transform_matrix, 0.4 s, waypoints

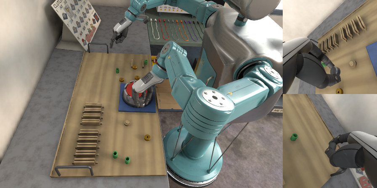R 537 -270 969, 0 1 -100, 90 43 0, 0, tips 33 78 95, 29 110 122, 5 40 64. L 442 182 989, -5 12 -99, -92 -39 0, 8, tips 15 -30 125, 15 -62 126, 7 -44 66. Base. Camera 508 676 1552, -8 -69 -72, -100 4 8
right matrix: -0.426 0.905 0.000 0.537 0.905 0.426 0.005 -0.270 0.005 0.002 -1.000 0.969; gripper: 0.000; thumb: 0.033 0.078 0.095; index: 0.029 0.110 0.122; middle: 0.005 0.040 0.064
left matrix: 0.385 -0.922 -0.048 0.442 -0.914 -0.388 0.116 0.182 -0.126 -0.001 -0.992 0.989; gripper: 0.008; thumb: 0.015 -0.030 0.125; index: 0.015 -0.062 0.126; middle: 0.007 -0.044 0.066
base: 0.000 0.000 0.000

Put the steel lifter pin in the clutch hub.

right matrix: -0.426 0.905 0.000 0.537 0.905 0.426 0.006 -0.270 0.005 0.003 -1.000 0.969; thumb: 0.033 0.079 0.095; index: 0.029 0.109 0.122
left matrix: 0.080 -0.997 -0.004 0.446 -0.990 -0.080 0.119 0.069 -0.119 -0.005 -0.993 0.988; gripper: 0.000; thumb: 0.015 -0.037 0.123; index: 0.016 -0.056 0.124
